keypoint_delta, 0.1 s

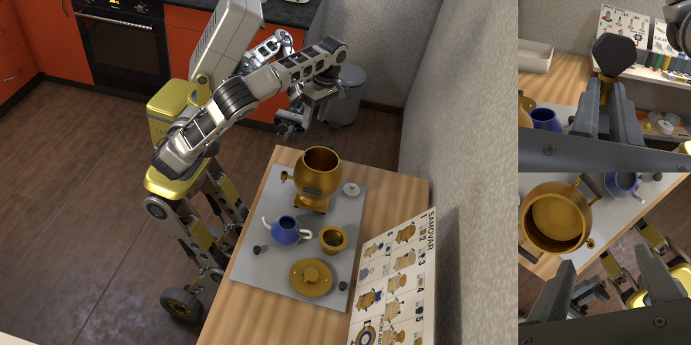R 189 786 949, -10 99 -11, -71 -15 -69, 58. L 117 945 1055, -36 -12 -92, -93 0 36, 11. Base. Camera 1202, 3 73 69, 100 -5 0

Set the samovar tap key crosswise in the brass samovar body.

R492520525504501477487496500 L500500500510500496490500504 B500500500
